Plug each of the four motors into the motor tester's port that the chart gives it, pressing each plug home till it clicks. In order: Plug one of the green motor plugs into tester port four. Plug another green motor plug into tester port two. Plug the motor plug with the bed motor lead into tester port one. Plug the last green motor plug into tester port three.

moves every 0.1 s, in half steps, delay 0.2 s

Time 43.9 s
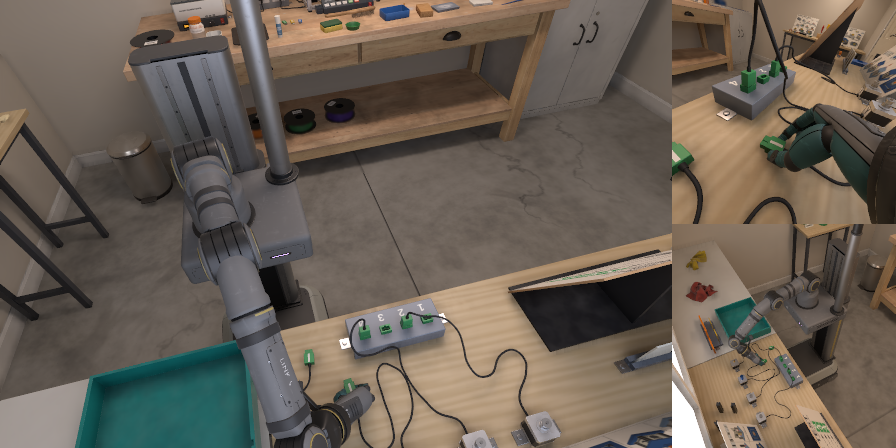C547 R497695318484585551596500530006t514526604i513554605m505537558e452620347

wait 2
R498488500498500500500m500500498
R498468498492500499500e494452499
R499432496481500493500e487396508
R501396496465502489500t501516495i503483494m500501498e481348522
R502364498450502485500t500510497i502489497e475310551
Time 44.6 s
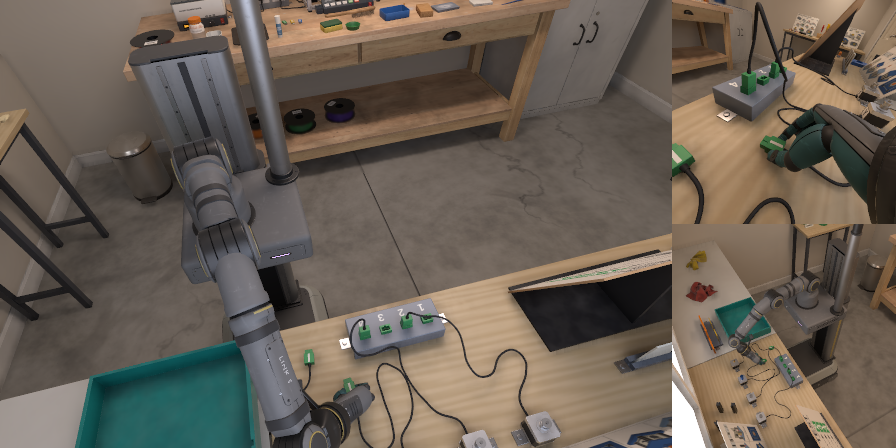C547 R497693318485586549596500530006t514526604i513554605m505537554e452618347

R509344505436502481500t500512496i502486496e466300582
R521344521428502480500t501515495i502484495e463310610
R539356542424502477500t501517494i502481493e460332628
R563386569424502477500t502519493i503480492
R583416588424502477500t502521492i504478491
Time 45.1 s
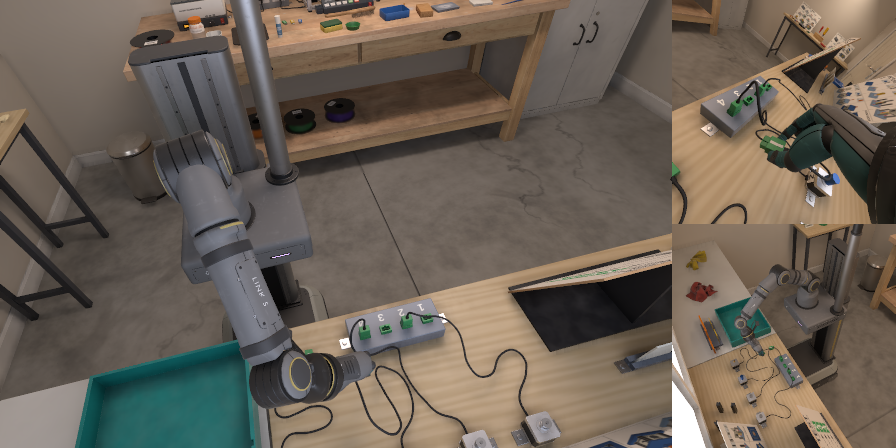C547 R500667317496599513596500528007t513526604i513554606m505538552e447584358

R590450597430504480500t502523491i504477490
R586476595438504481500t502516494i503483494
R579492586446504484500t501510497i501489497
R559500567457502488500
R540510550469502494500
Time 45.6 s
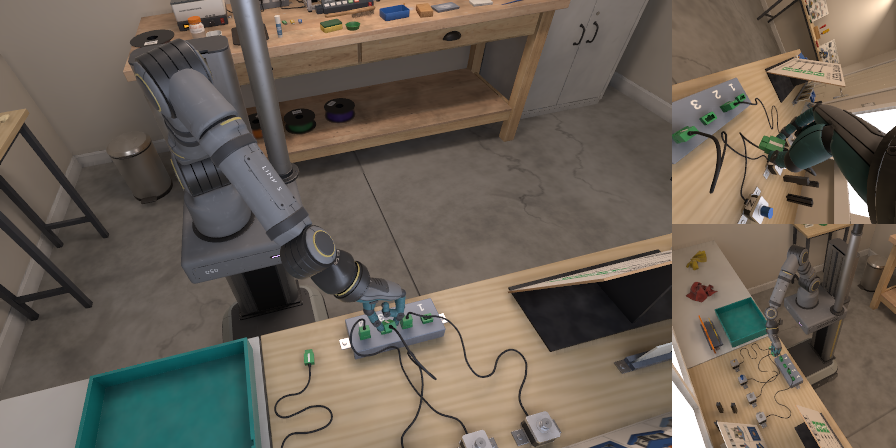C547 R517653333511593465596499526007t513526604i515554606m505538552e441563382

R523514536478500497500
R520514529482500498500
R523508523482500496500
R525504522483502494500
R523506521481502493500e535502539
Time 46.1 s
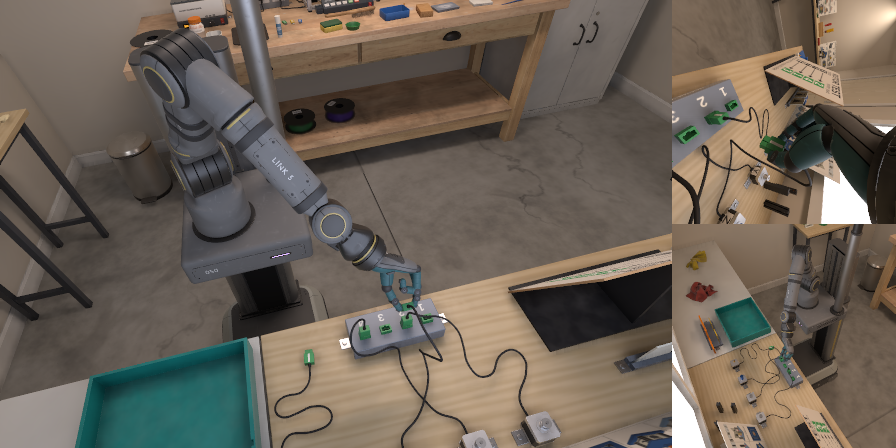C547 R525655342514584447597500526008t513526604i513554606m505538552e443561386

R523506521481502493500
R525512526481502493500
R537540537469502490500
R550572549456502486500
R546602545447502487500t502512497i501487496e633578549
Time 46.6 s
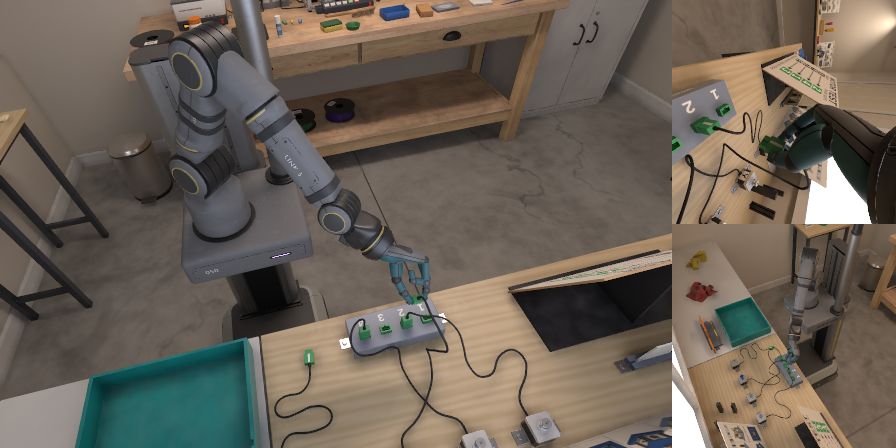C547 R530656347517576437597499525008t513526604i513554606m505538552e450562394

R534614533451504487500t503514496i502485495
R516602516465502491500t502517495i502483494
R507582507479502493500t502519494i503481493
R502550502t501517494i503482493
Rt500510497i502489497
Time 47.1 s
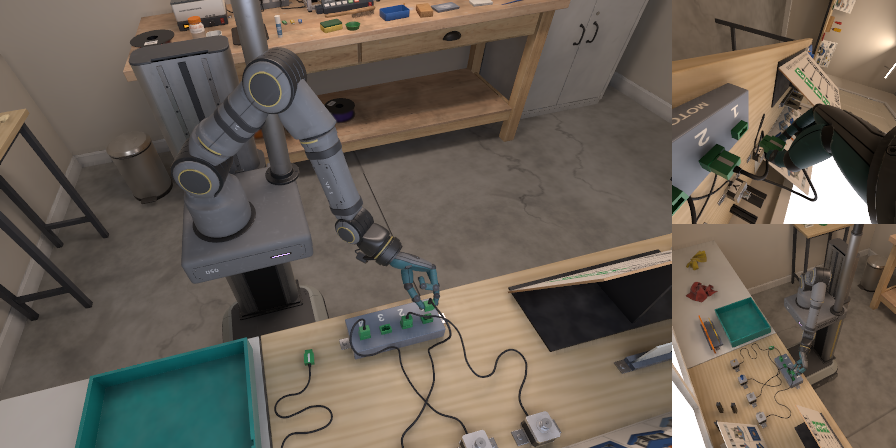C547 R538674353521553418597498524007t515526604i513554606m505538552e473575402

hold
hold
hold
hold
R496502497496498497500
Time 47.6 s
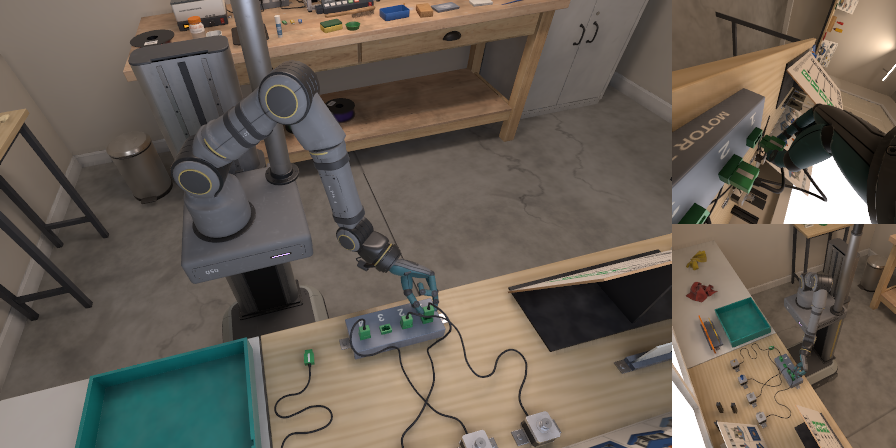C547 R538679354522550416597498524008t515526605i513554606m505538552e478581402

R494504497494496497500
R494506497495496495500
R496506497497498495500
R496506497499498494500
R496506497
R496508499501502494500
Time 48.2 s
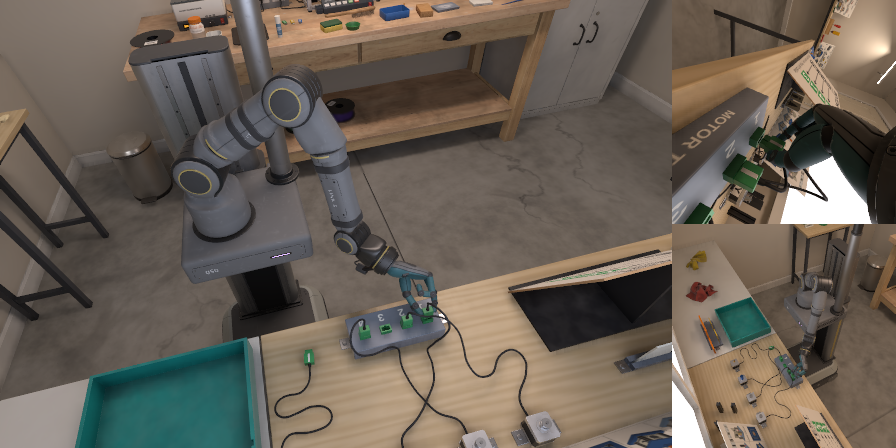C547 R538680353524547415597496526008t515526605i513554606m505538552e479583402

R496510499499504492500
R496510499499504490500
R496510499497502490500t500513496i502486495
R496510499499502492500t501515495i503483494
Rt502517494i503481493
